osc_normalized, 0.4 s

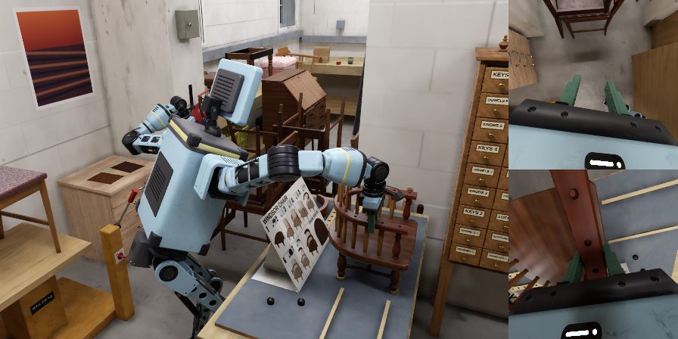R 473 -579 1040, 5 -4 -100, -77 -64 -1, 37. L 183 601 1065, 33 13 -94, 37 -93 0, 46. Base. Camera -353 -1500 1755, 36 85 -39, 91 -40 -2

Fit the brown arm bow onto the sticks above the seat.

[-0.001, -0.001, -0.056, 0.000, 0.000, 0.000, 0.51, 0.000, 0.000, 0.000, 0.000, 0.000, 0.000, 0.17, 0.000, 0.000, 0.000]
